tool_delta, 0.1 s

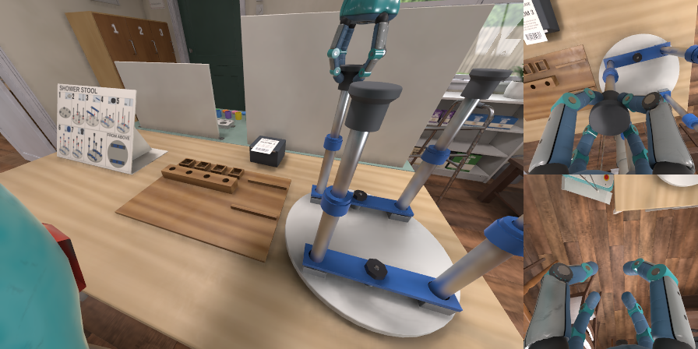R 454 -13 -156, 1 100 1, 92 -1 38, 46, tips 0 -30 123, 29 0 123, 0 29 123, -29 0 123. L 166 43 374, 0 100 0, 97 0 23, 28, tips 0 20 123, 21 0 123, 0 -21 123, -20 0 123. Base. Head 38 36. Camera 1168, 0 59 81, 100 0 0

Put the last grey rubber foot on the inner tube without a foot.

R500500500500500500501t500500500i501500500m500501500r500500500 L500500500500500501498t500501500i501500500m500499500r499500500 B500500500
